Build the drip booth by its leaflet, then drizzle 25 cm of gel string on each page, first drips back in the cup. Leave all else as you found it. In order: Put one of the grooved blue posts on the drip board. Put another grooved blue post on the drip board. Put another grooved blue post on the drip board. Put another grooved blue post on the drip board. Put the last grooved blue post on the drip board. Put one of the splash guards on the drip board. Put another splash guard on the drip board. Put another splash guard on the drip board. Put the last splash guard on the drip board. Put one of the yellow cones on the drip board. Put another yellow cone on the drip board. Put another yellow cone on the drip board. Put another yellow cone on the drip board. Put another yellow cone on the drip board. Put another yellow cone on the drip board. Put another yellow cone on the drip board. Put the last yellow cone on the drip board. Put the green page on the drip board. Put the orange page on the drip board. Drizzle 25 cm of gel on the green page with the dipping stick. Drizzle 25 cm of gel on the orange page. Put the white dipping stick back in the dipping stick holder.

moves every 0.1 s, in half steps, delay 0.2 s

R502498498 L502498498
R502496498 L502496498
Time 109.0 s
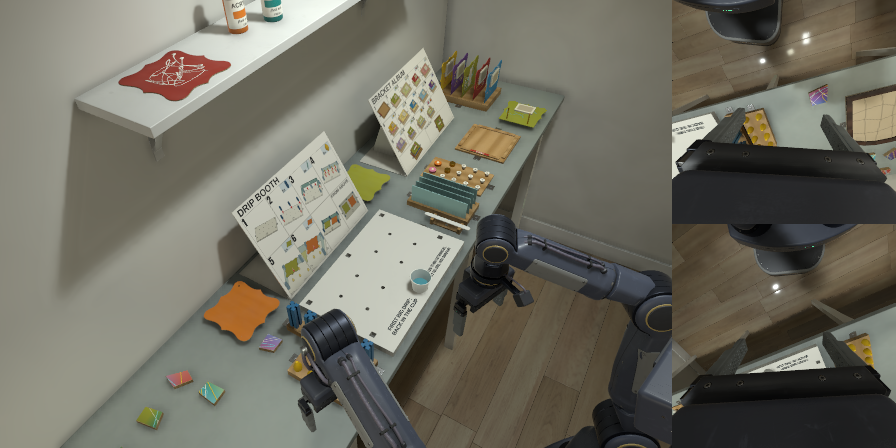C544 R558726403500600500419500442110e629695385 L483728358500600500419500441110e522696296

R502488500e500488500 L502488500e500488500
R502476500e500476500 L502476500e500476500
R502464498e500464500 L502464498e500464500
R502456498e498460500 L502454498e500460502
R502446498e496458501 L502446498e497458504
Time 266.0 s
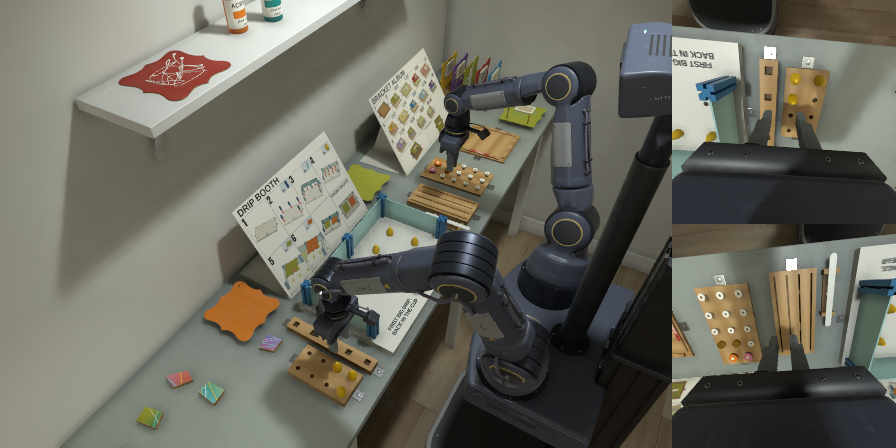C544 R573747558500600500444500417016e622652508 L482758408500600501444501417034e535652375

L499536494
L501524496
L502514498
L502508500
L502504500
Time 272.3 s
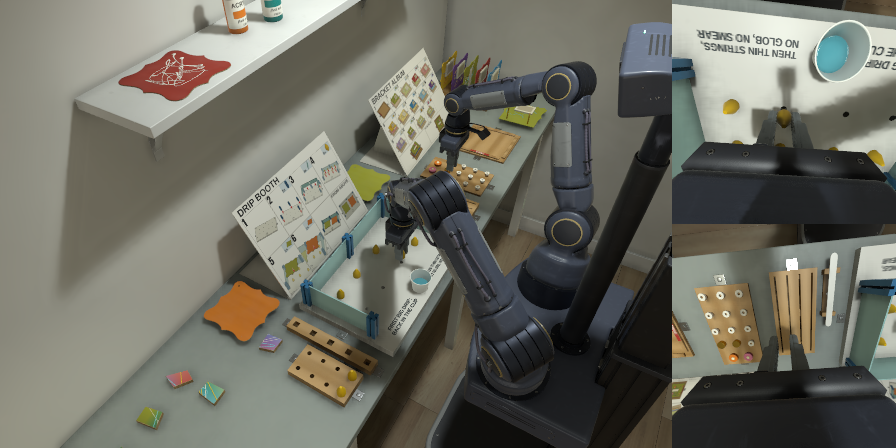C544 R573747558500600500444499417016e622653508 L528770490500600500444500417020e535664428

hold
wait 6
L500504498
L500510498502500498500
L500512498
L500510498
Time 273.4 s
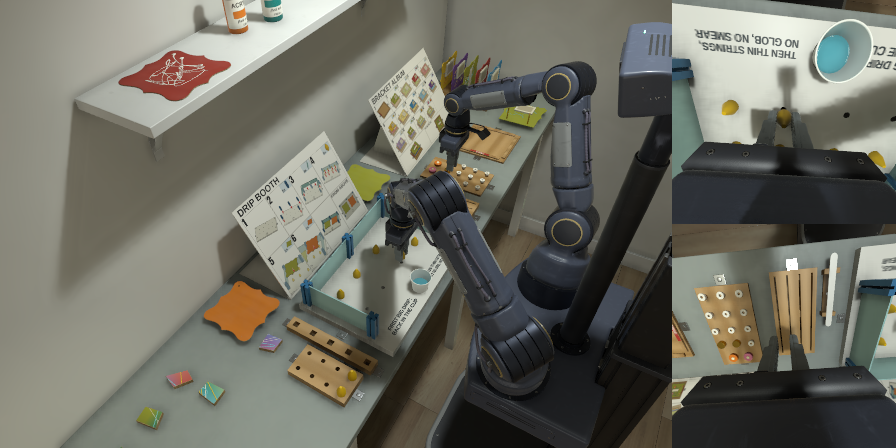C544 R573747558500600500444499417016e622653508 L528772490501600500444500417020e535665428

L502510498
L500512498
L500516498
L500518498
L500512498
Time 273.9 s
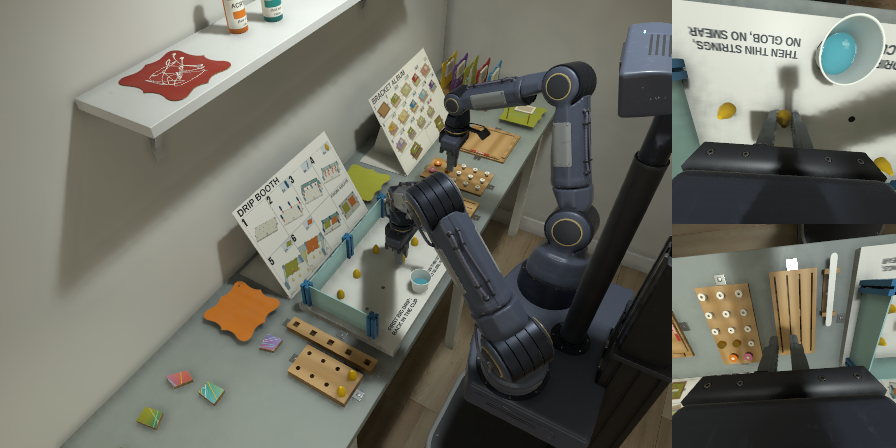C544 R573747558500600500444499417016e622653508 L528775490501600500444501417020e534666429

hold
hold
L500502498500500500514
hold
hold
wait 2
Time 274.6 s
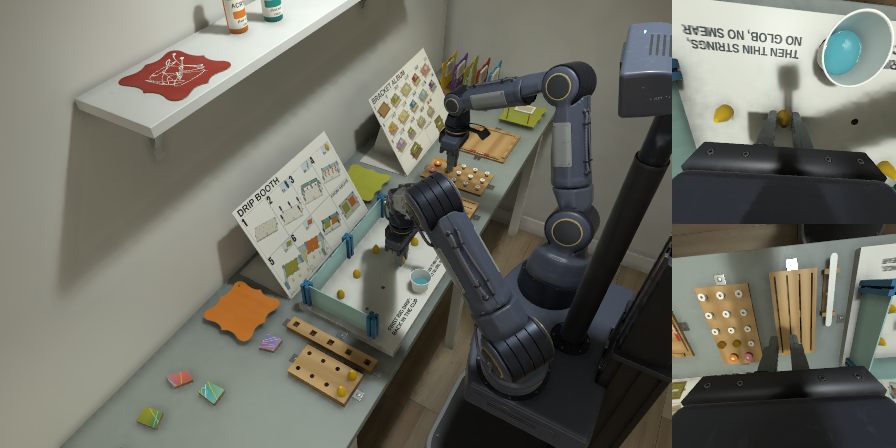C544 R573747558500600500444499417016e622653508 L528776490501600500444501417023e534667430

hold
L501486496
L501464496
L502436498
L502412498
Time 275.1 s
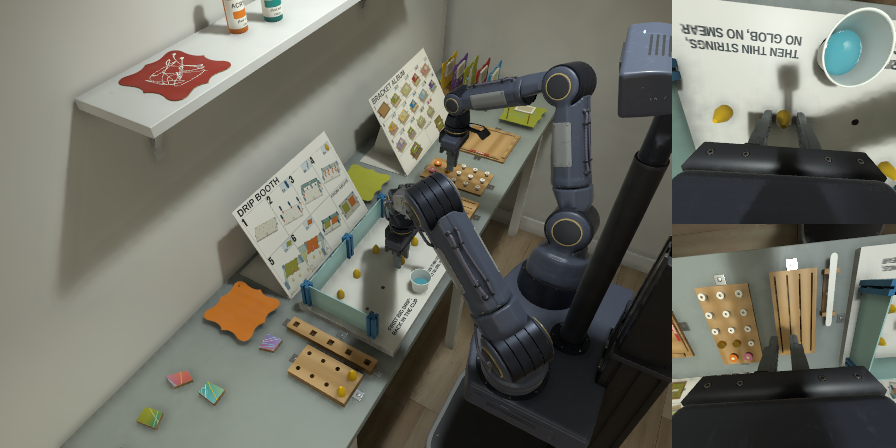C544 R573747558500600500444499417016e622653508 L528775490501600500444501417034e535666429

L495402489
L488410472
L477434448
L467470420
L457494403
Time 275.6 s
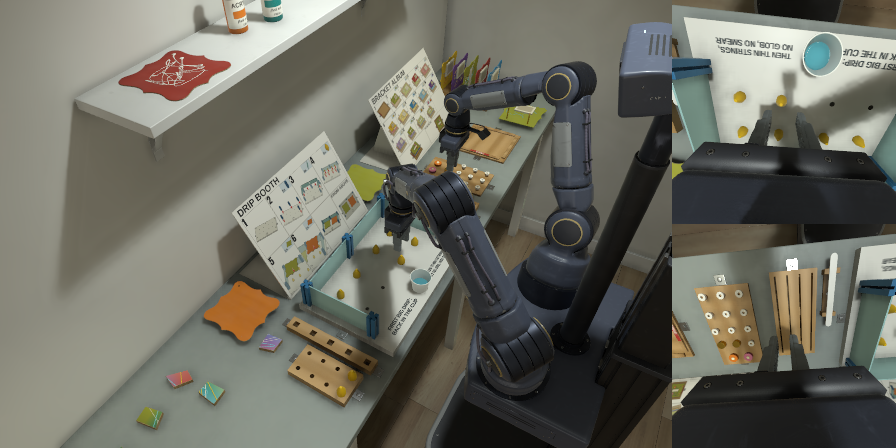C544 R573747558500600499444499417016e622653508 L526754486501600501444501417034e537657416

L455502394
L455502394
L455502394
L456500399
L456500397
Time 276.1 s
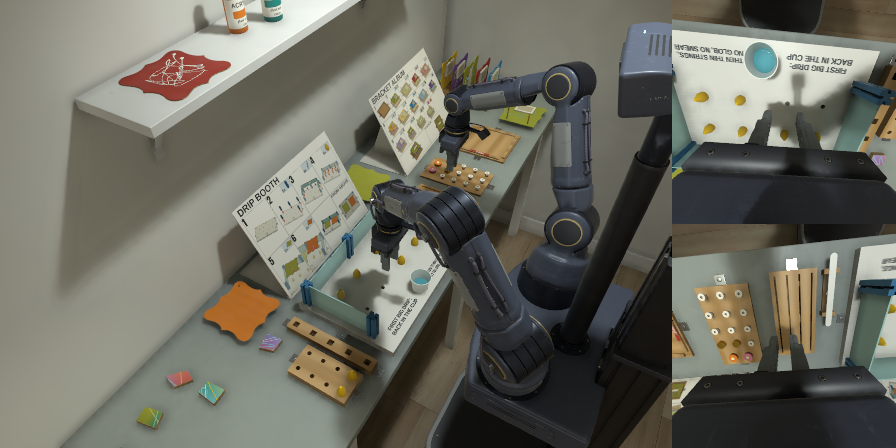C544 R573747558500600499444499417016e622653508 L515752462501600501444501417034e536652396

L456500397
L454502396
L456502399
L456502399
L454500396500500502500
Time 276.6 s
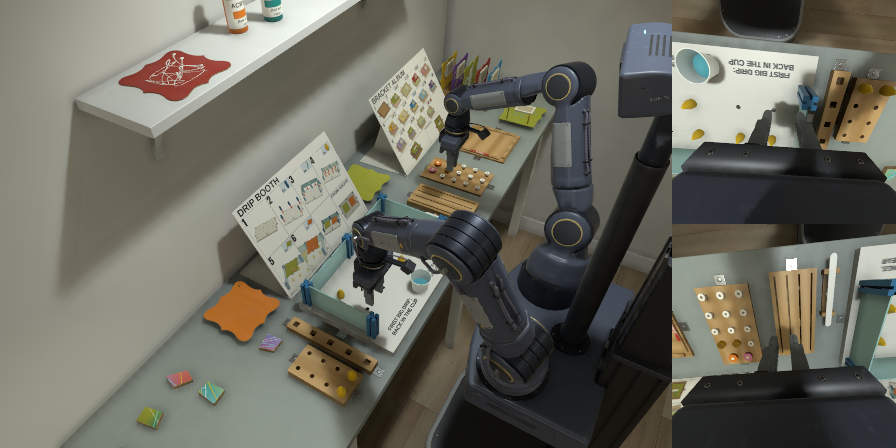C544 R573747558500600500444499417016e622653508 L503753435501600501444501417034e539650380

L456500399
L458500399
L456500399
L459506403
L464516414498500502500
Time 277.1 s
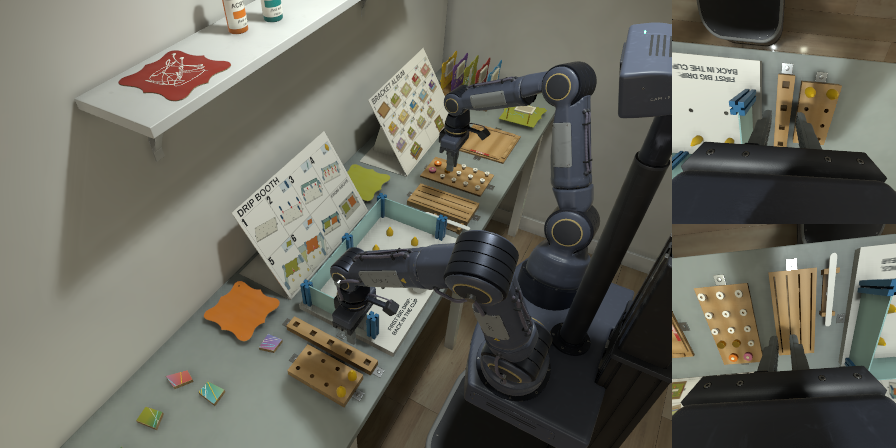C544 R573747558500600500444499417016e622653508 L491753409501600501444501417034e543649370

L470528431
L482536457
L490542474
L496542487
L501534496
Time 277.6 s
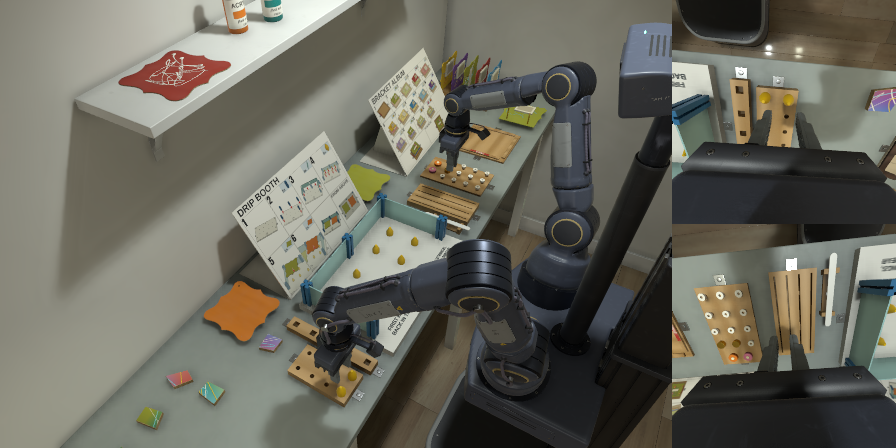C544 R573747558500600500444500417016e622653508 L483761391500600500444500417034e539651370

L502522498
L502514498
L502508498
L502504500
hold
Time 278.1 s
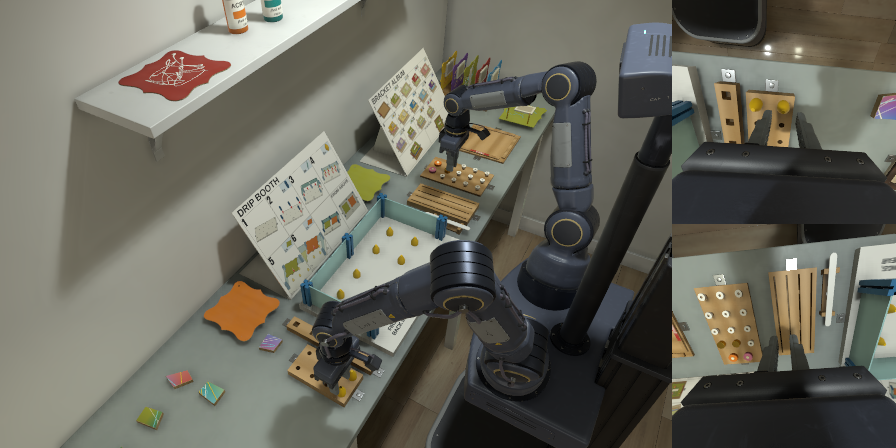C544 R573747558500600500444500417016e622653508 L482767390500600500444500417034e535653371

L500500500
hold
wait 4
L504498501
hold
hold
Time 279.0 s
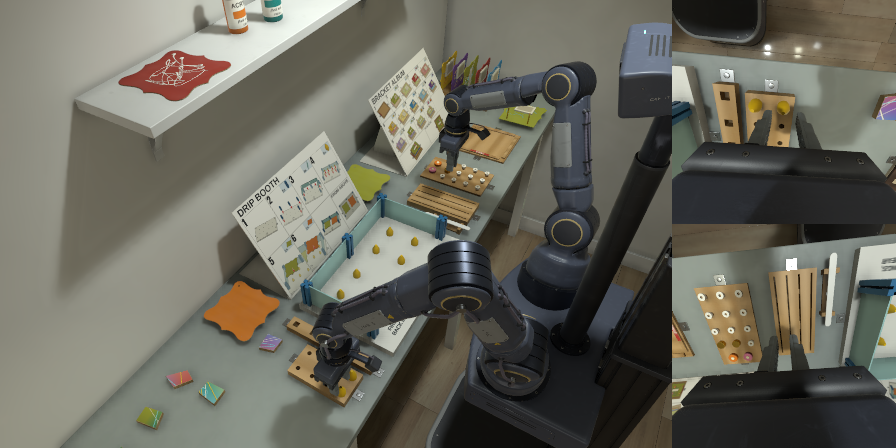C544 R573747558500600500444500417016e622653508 L482767391500600500444500417034e535653371

hold
L502510500
L502522500
L502530498
L502532498
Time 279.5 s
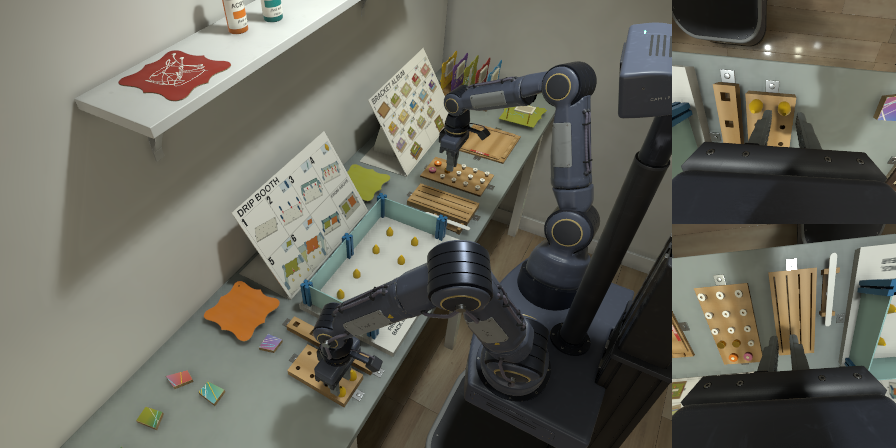C544 R573747558500600500444500417016e622653508 L483769391500600500444500417034e533654372

L502530498
L502526498
L502514500
L502504500
hold
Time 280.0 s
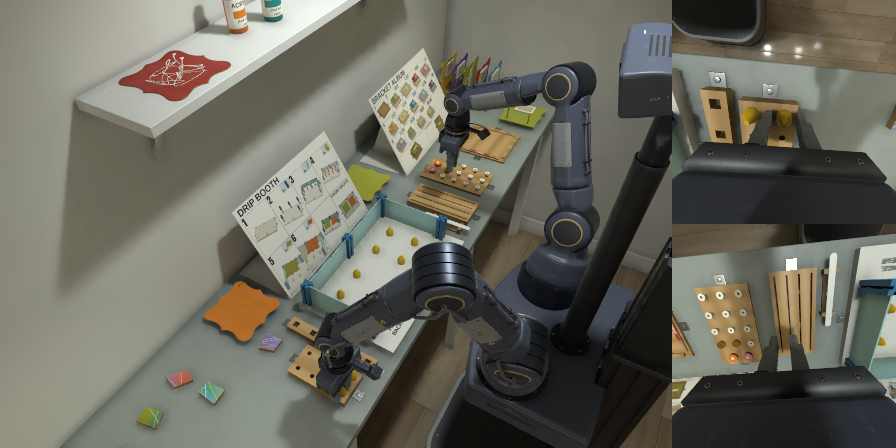C544 R573747558500600500444500417016e622653508 L483777391500600500444500417034e528656374

L502498498500500500466
hold
hold
hold
hold
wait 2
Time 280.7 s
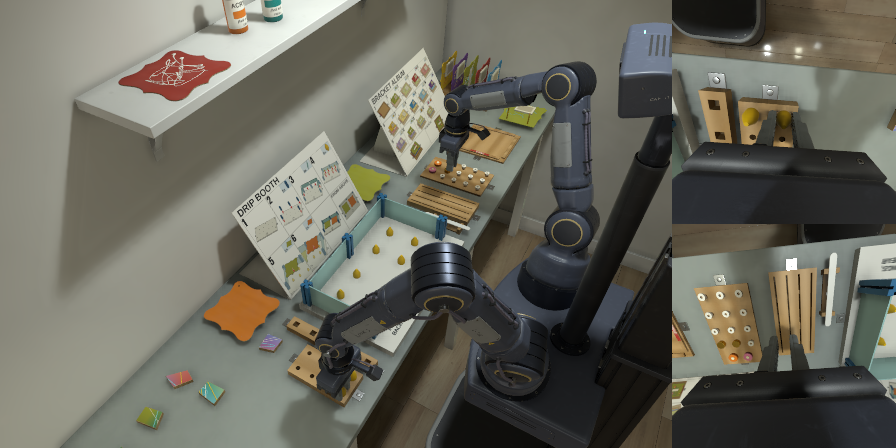C544 R573747558500600500444500417016e622653508 L483776391500600500444500417020e528656374

hold
L502476500
L502448500
L503418505
L506402513
L515406537
L525424562
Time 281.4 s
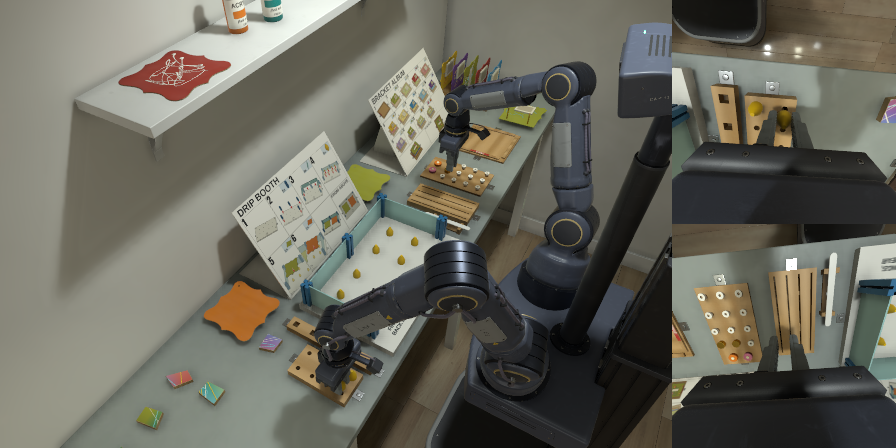C544 R573747558500600500444500417016e622653508 L483764392500600500444500417020e539651370

L534450586
L539478597
L541494605
L543500605
L543500607
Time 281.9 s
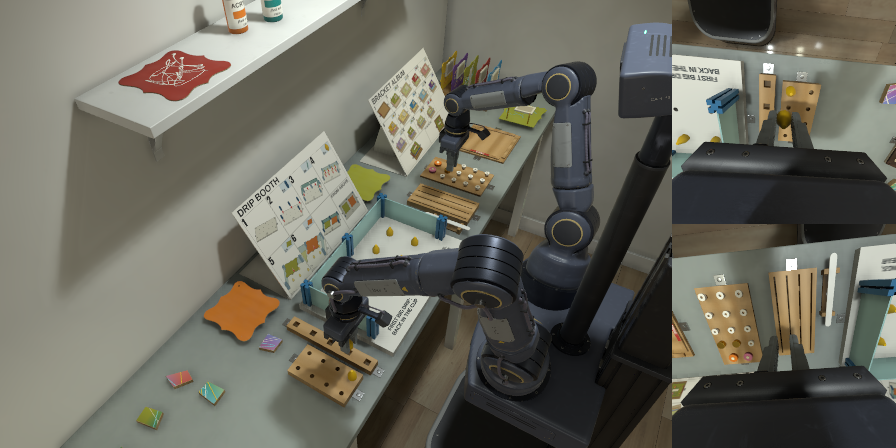C544 R573747558500600500444500417016e622653508 L491751411500600500444500417020e543649372

L543500605
L542500603
L541500605
L540500603
L542500603
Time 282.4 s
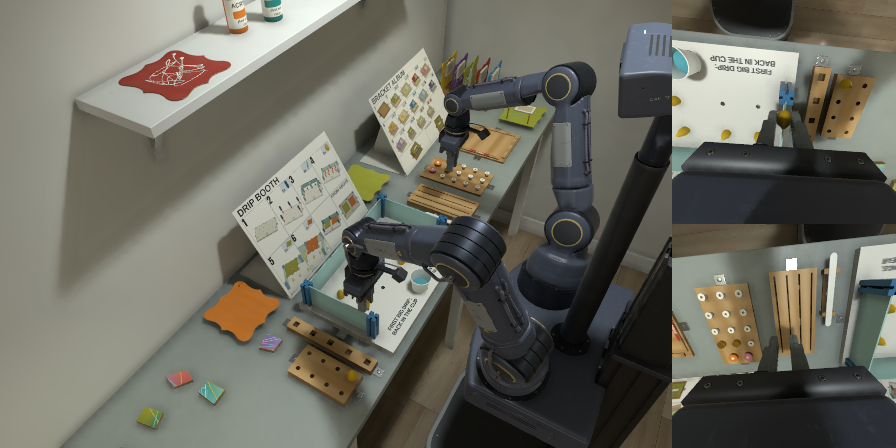C544 R573747558500600500444500417016e622653508 L503751441500600499444500417020e537650385

L539508595
L534520584
L526534560
L515542537
L508546517e479520531
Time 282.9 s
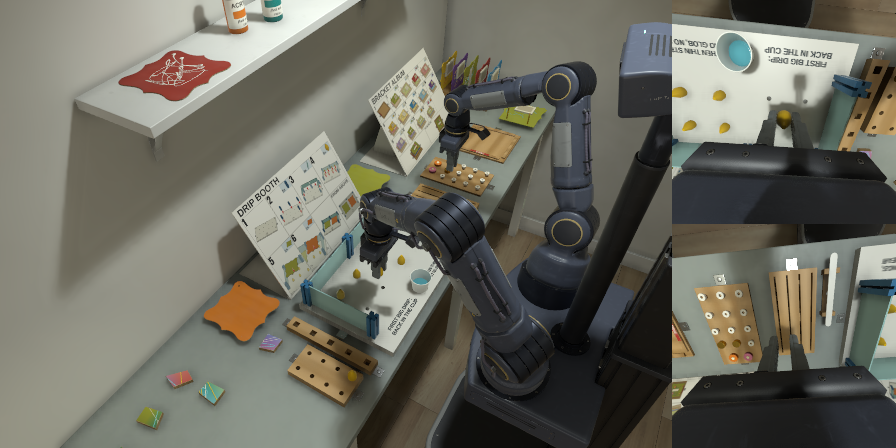C544 R573747558500600500444500417016e622653508 L511754463500600499444500417020e534654402

L503550507
L502550500
L500542498
L500530498
L501518496
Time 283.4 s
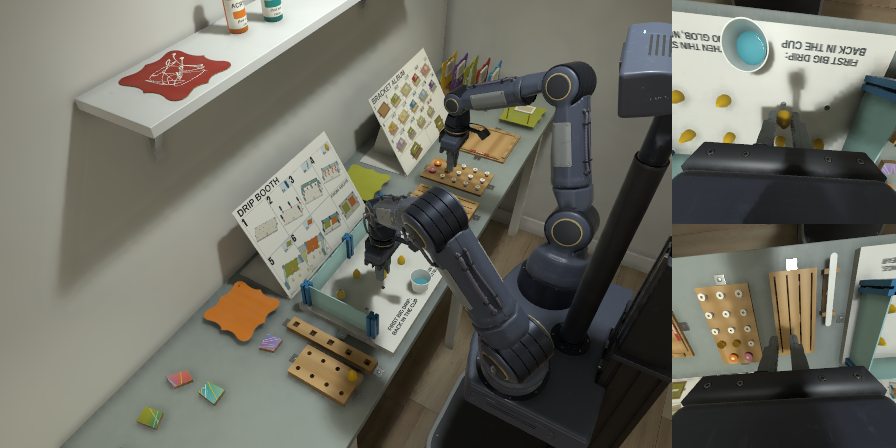C544 R573747558500600500444499417016e622653508 L513767467500600500444500417020e530658409

L500510498
L500506498
hold
hold
hold
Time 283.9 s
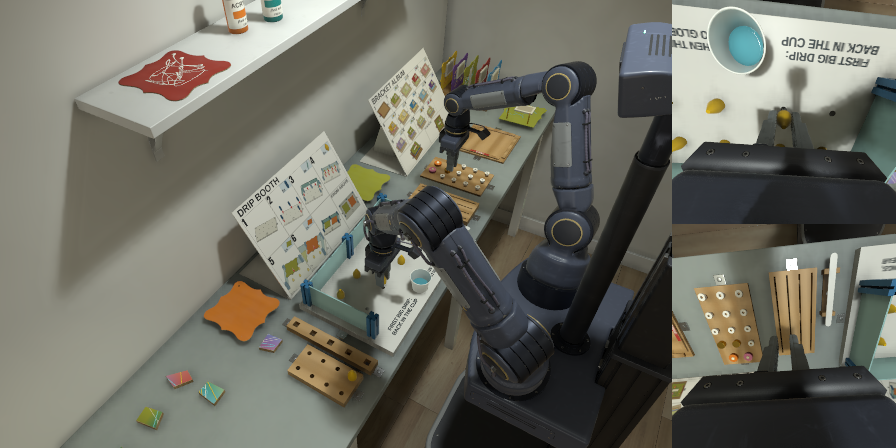C544 R573747558500600500444499417016e622653508 L513771467500600500444500417020e529660411

L502504498
L504510499
L505512497
L502510498
L500510498
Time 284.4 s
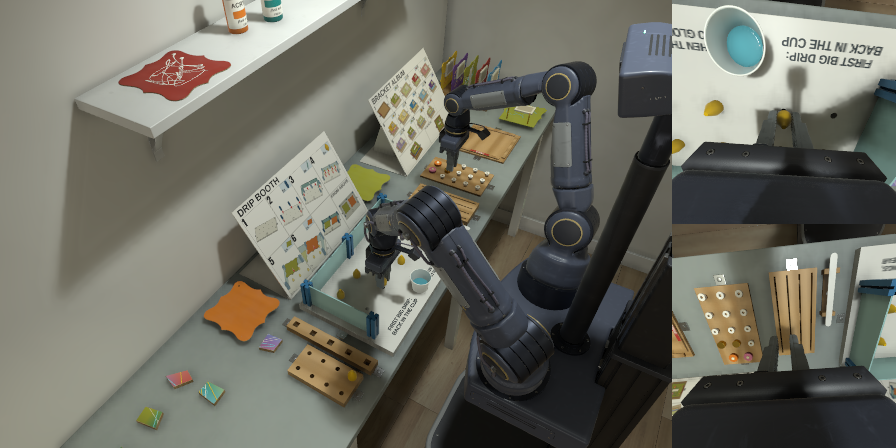C544 R573747558500600500444499417016e622653508 L513773467500600500444500417020e529660412

L500512498
L500516498
L502518498
hold
hold
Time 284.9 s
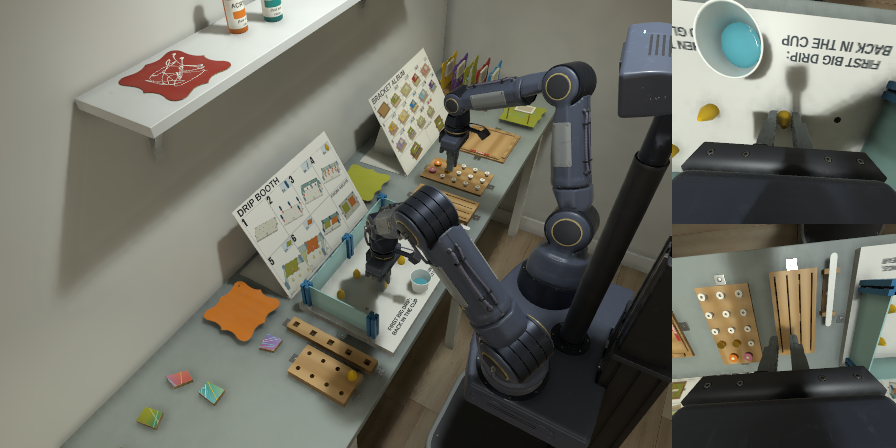C544 R573747558500600500444499417016e622653508 L513776467500600500444500417020e528662414

L501502496500500498514
hold
hold
hold
hold
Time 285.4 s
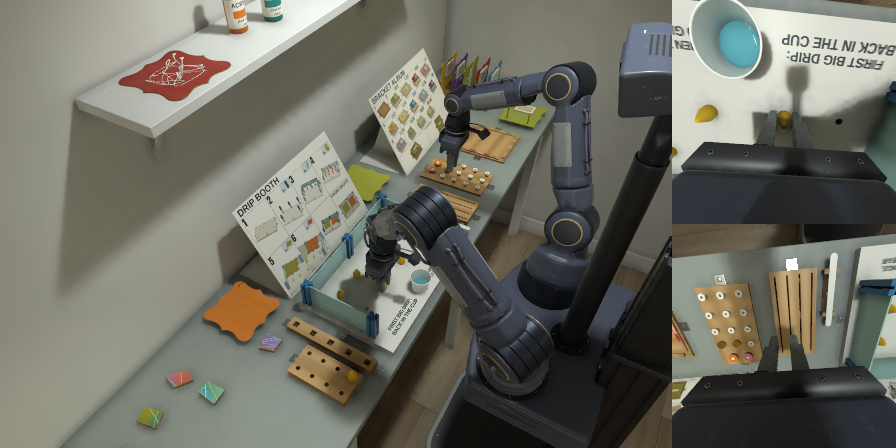C544 R573747558500600500444499417016e622653508 L513777467501600500444501417030e527662414

L502498500
L502494500
L502476498
L500452498
L500426498
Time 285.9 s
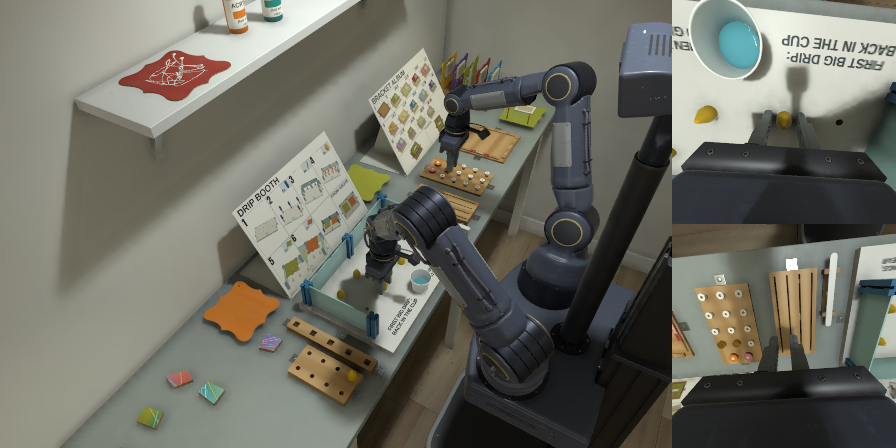C544 R573747558500600500444499417016e622653508 L513775467501600500444500417034e528661413

L501410496
L496404485
L490416468
L479448438
L469482409
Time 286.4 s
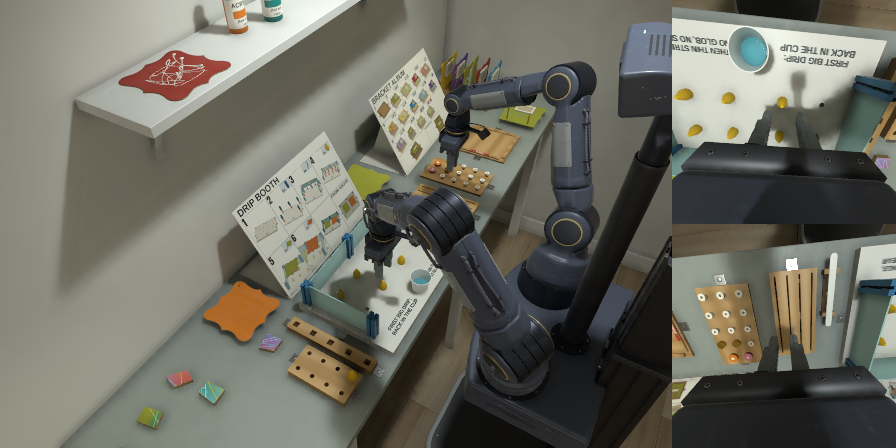C544 R573747558500600499444499417016e622653508 L512754464501600500444501417034e534654401

L464502396
L466504396
L466502398
L466502396
L464502396
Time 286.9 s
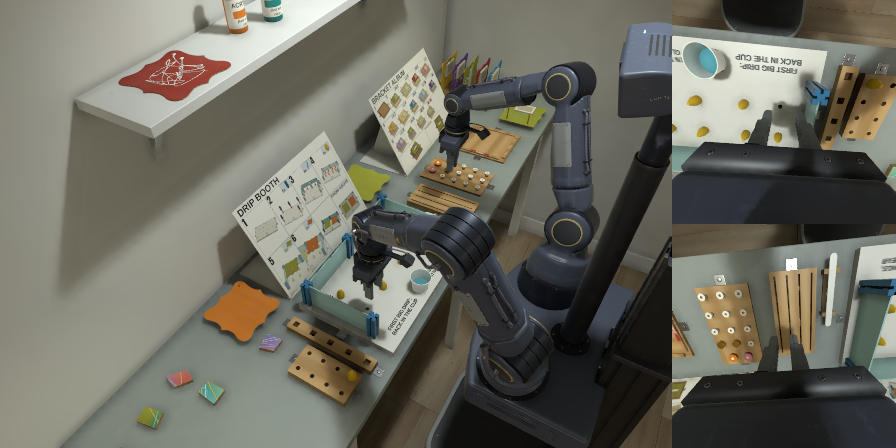C544 R573747558500600499444499417016e622653508 L504752440501600501444501417034e537650384

L466502396
L466502398
L466504398500500502500
L469512409
L475522422
